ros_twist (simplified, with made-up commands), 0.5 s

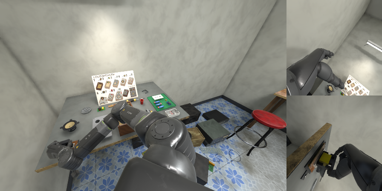R 587 -188 70, 64 -66 -38, 72 69 0, 33, tips 16 14 125, 16 78 125, 7 45 63, -10 43 56, -22 42 51. L 453 151 477, 18 -98 -7, -93 -15 -34, 96, tips 15 12 123, 21 -106 124, 4 -106 125, -13 -107 122, -28 -104 102. Base. Head -68 35. Camera 25 -81 638, 31 -76 -57, -93 -37 0

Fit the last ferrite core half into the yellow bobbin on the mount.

right_twist: {linear: {x: 0.000, y: 0.002, z: -0.017}, angular: {x: 0.00, y: 0.00, z: 0.00}}
right_gripper: {position: 0.018}
right_thumb: {thumb_x: 0.000, thumb_y: 0.000, thumb_z: 0.000}
right_index: {index_x: 0.000, index_y: 0.000, index_z: 0.000}
right_middle: {middle_x: 0.000, middle_y: 0.000, middle_z: 0.000}
right_ring: {ring_x: 0.000, ring_y: 0.000, ring_z: 0.000}
right_little: {little_x: 0.000, little_y: 0.000, little_z: 0.000}
left_twist: {linear: {x: 0.000, y: 0.000, z: 0.000}, angular: {x: 0.00, y: 0.00, z: 0.00}}
left_gripper: {position: 0.096}
left_thumb: {thumb_x: 0.000, thumb_y: 0.000, thumb_z: 0.000}
left_index: {index_x: 0.000, index_y: 0.000, index_z: 0.000}
left_middle: {middle_x: 0.000, middle_y: 0.000, middle_z: 0.000}
left_ring: {ring_x: 0.000, ring_y: 0.000, ring_z: 0.000}
left_little: {little_x: 0.000, little_y: 0.000, little_z: 0.000}
cmd_vel: {linear: {x: 0.000, y: 0.000}, angular: {z: 0.000}}
head: {pan: 0.00, tilt: 0.00}
